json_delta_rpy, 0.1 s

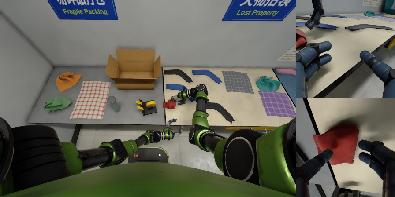R 535 -235 862, 3 29 -96, -12 -95 -29, 42, tips 0 -30 146, 12 29 147, -12 29 147. L 350 -233 846, 67 -74 -9, -74 -67 0, 46, tips 0 32 145, 12 -31 147, -12 -31 146. Base. Head 0 62. Camera 97 -2 1747, 47 0 -88, 0 -100 0

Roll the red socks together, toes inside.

{"right": {"position": {"x": -0.6, "y": 0.2, "z": -2.0}, "rotation": {"roll": 0.0, "pitch": -0.4, "yaw": -1.0}}}
